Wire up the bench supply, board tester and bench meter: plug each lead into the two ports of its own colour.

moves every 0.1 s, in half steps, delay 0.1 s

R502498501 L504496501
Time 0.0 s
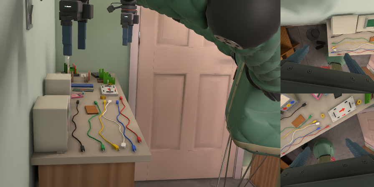C515 R486545632500600500513500599110e556510735 L456533480500600500513500599110e541498388

R502500501 L504500518507500504500
R498502499499502502497 L506506546515502511494
R496504499501504504500 L510508573525504519500
R494506498501504504497 L517506594532504523494e499512496
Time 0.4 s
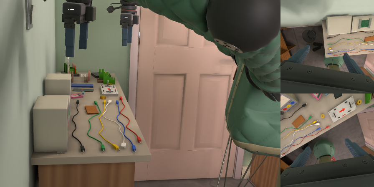C515 R486545632499600500514500599107e556510735 L457534487495600508514493599104e541499388

R491510497501506504500 L519500614540506532500e503516492
R489512496502508507497 L519488633547508541494e499524491
R487514496502508507500 L505478632545514555500e496522494
R485516493502508507495 L483466608532520568495e491512501
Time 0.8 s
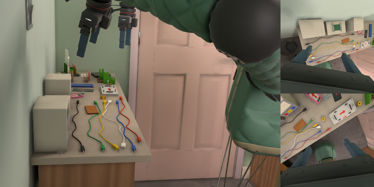C515 R483548631495600502519499598101e555510735 L460534512471588537524469592092e542504386

R481520494503510509500 L468456589519528576500e489506503
R480520491503512511495 L466448571507532580497
R480522491503512511500 L470446558496532581500
R478524491503512511495 L477448551489534578496
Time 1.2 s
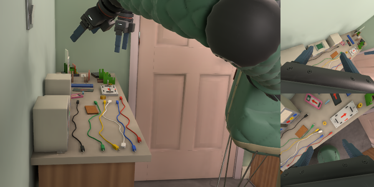C515 R479553629489599504527499596091e552511733 L453525530440558555557483580084e541505386

R478524491503512511500 L482452547482534574500e477504511
R478524491503514511495 L491454546478534573497e479498512
R476524490503514511500 L501458547473534573500e479500512
R478522491503512511496 L510466547472534571497e480500510
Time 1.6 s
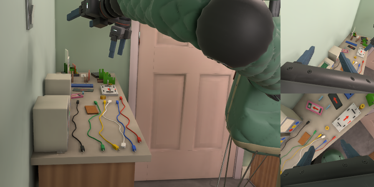C515 R473558627482598508536500593081e548512731 L450515539431531566572530562077e537506387

R478524491503512511500 L516474547470536572500
R477522492503512511495 L521480545467536567497
R478524491503512511500 L526490542466534565500
R478524491503514511495 L530498542466534565500
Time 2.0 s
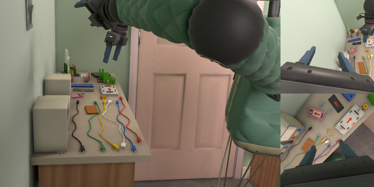C515 R468564625475596512545501590072e544513729 L453511549439514578557577531071e535505389

R478522491503514511500 L532510538465536562500
R478522491503512511495e473502480 L534518537462536563495
R478522491504512512500 L537528535462536563500
R477522492504512512495 L537538529461536561497
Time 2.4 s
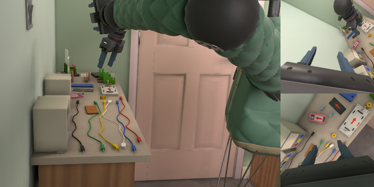C515 R462570622468593517553503585062e539513725 L460514558456511589516599496066e533500392

R477524492503512511500 L534548524459538560500
R478524491503512511496 L532556519457538559497
R478522491503512511500 L528562511456538557500
R480522491503512511495 L525568502456536555497
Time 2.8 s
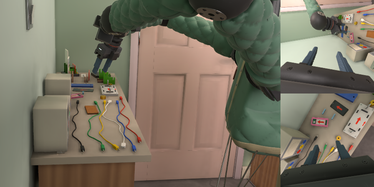C515 R457575620462590523561505579053e533515721 L466526562475524594467589468060e533488398

R479522493503512511500 L519576494455538554500
R478522491503512511495 L513584485450540555496
R478522491503512511500 L506588477447540552500
R478524491503514511496 L501590466446540549497e487438565
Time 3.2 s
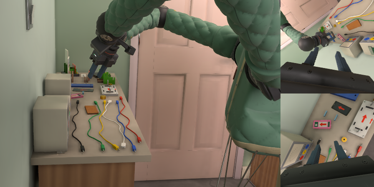C515 R452581618458586528567509574043e528517717 L469544560486549586425552459053e534474407

R481520494503512509500 L494582462448536542500e479470546
R484518492502510507500 L487574456450532536500e473492531
R485514493502508507496 L485570451451528534495e471500524
R485516493501508509500 L481572437447530533500e469504523
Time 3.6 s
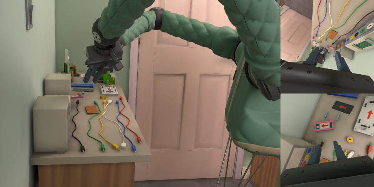C515 R447586617455583533573512568035e523519712 L467562551488574566406512470045e532465416

R484516492501510509500 L478576421437532532495e465508524
R483518494502508507500 L477574404429528525500e462510525
R484518492503504505500 L482568391425522517495e461510529
R485518493501504504500 L490562377420516507500e458512530
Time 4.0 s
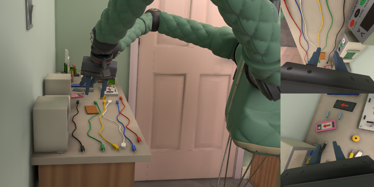C515 R443590615453580537576515564035e519521708 L462578532482594529402483493035e527465419

R487514496 L502556368418506498495e451520532
R489512496501502503500 L510542375423498496500e451526528
R489512494501502503500e485506482 L511530384430492496500e449530525
R491510495501502503500 L509518408444492498500e453530522
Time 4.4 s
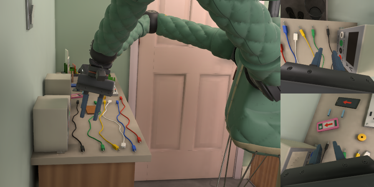C515 R440594613452579539577516562035e516523706 L462590505483595475402484506030e521469423

R492506497499502502500 L507514435458492499500e456532519
R494506498499502502500 L503518465477496499500e460544506
R496506499 L496524488492498499497e465558491
R496502499 L495522496e472554489
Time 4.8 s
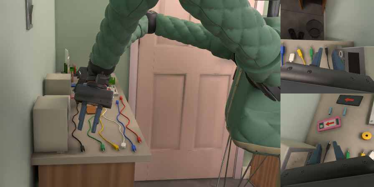C515 R438596613451578540577517561035e514523703 L462594493485586451401486506030e514475424

R498500499 L496514499e479542493
R502498501499502502500 L499506502e484528499
hold
R502498501500500500500
